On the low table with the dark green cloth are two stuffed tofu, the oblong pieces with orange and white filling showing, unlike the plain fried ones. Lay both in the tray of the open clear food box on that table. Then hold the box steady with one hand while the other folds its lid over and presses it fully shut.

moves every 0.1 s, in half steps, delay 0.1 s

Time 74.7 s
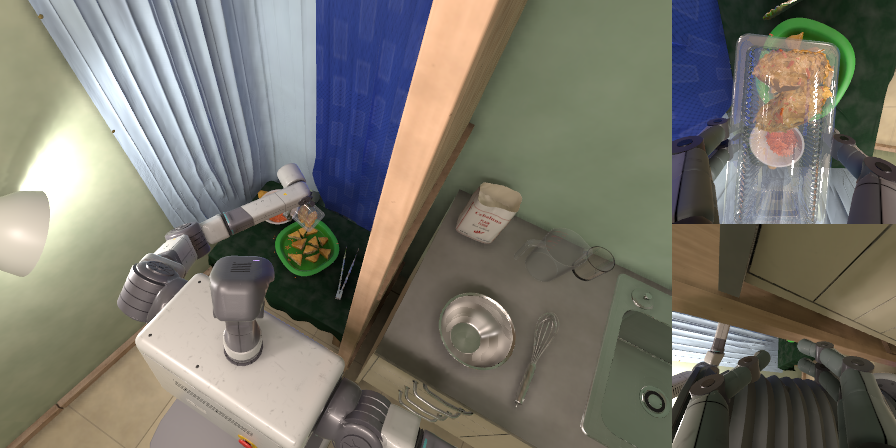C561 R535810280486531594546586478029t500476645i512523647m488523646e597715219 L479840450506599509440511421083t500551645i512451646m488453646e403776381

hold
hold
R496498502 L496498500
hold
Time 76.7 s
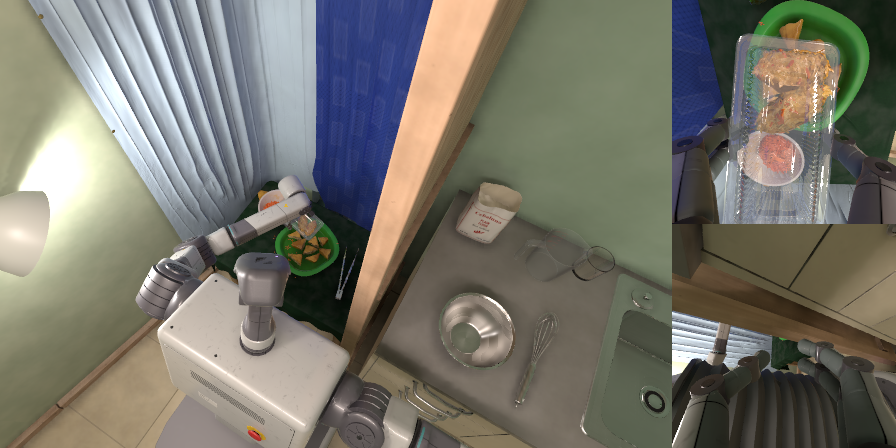C561 R534826280487532594546586477029t500476645i512523647m488523646e599732223 L478858450506600508440510421083t500551645i512451646m488453646e404796380

R498540499e512550519 L498540499e501560506
R498538499e512550519 L498536499e501562506
R498536499e514550523 L498536499e500562507
R498538499e514552523 L500536500e503564507
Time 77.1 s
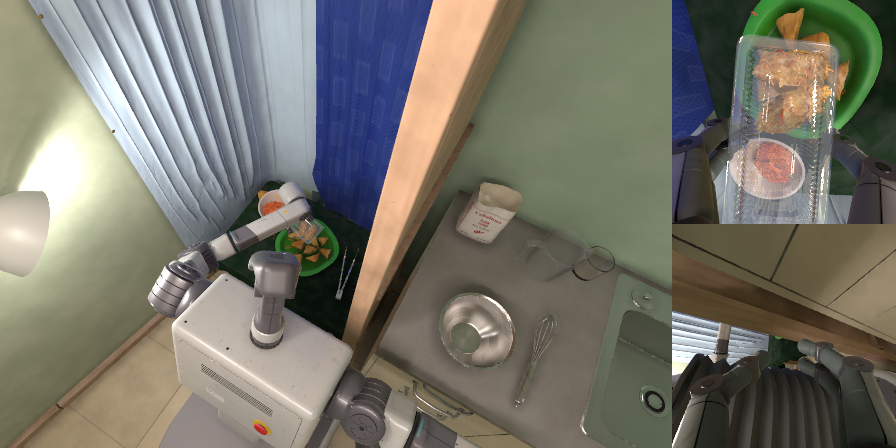C561 R534834280486533594545586477029t500476645i512523647m488523646e601742227 L478867450506600508440510421083t500551645i512451646m488453646e403809381

R498540499e512556522 L500538500e503564507
R498538499e514554523 L498534499e503564507
R498536499e514554523 L497532501e502564508
R498534499e515556526 L499530502e503566507
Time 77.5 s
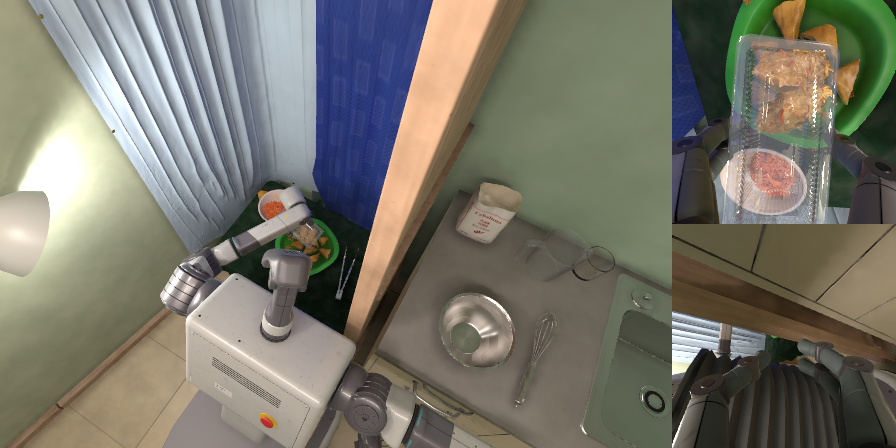C561 R534843280486532594546586477029t500476645i512523647m488523646e604753231 L478875450506600508440510421083t500551645i512451646m488453646e402822382

R499526502503500499500e517552529 L499520502e504566509
R498512499e514534523 L501504503501500498500e506546506
L501492503e506520501
R497496498
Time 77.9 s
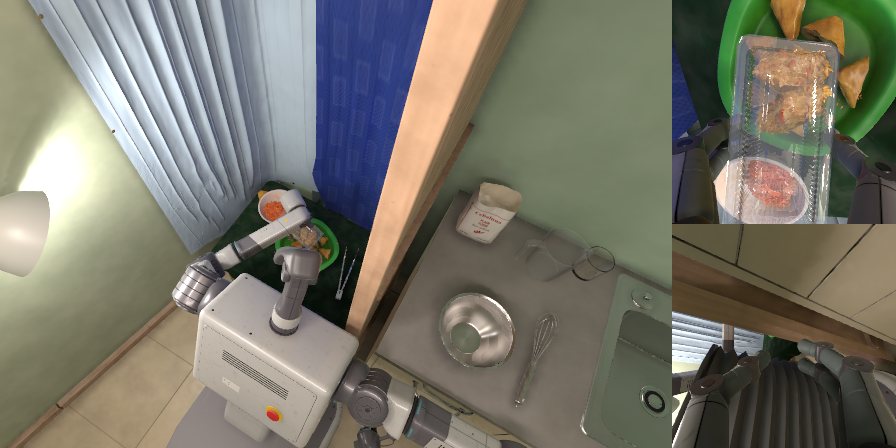C561 R534848280486532594546586478029t500476645i512523647m488523646e607763237 L478879450506599508440510421083t500551645i512451646m488453646e402835383

hold
hold
hold
L498500499
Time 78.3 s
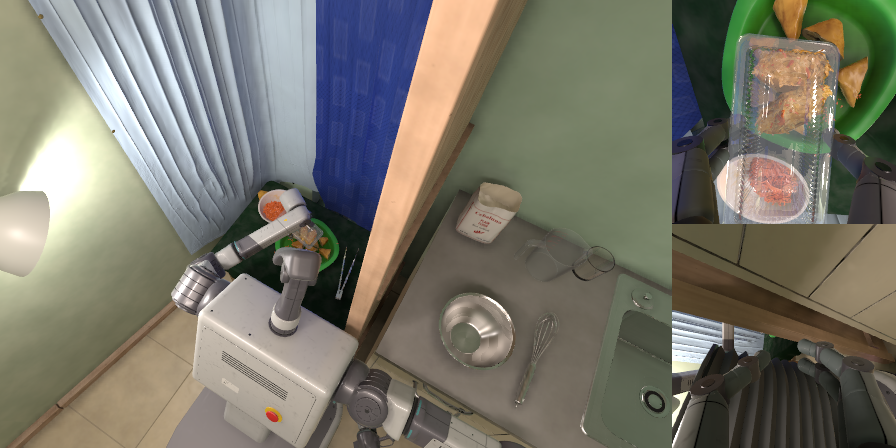C561 R534848280486531594546586478029t500476645i512523647m488523646e607763237 L479878450506599508440510421083t500551645i512451646m488453646e403835383

hold
hold
L509500520498500496500
L521502542495500492500
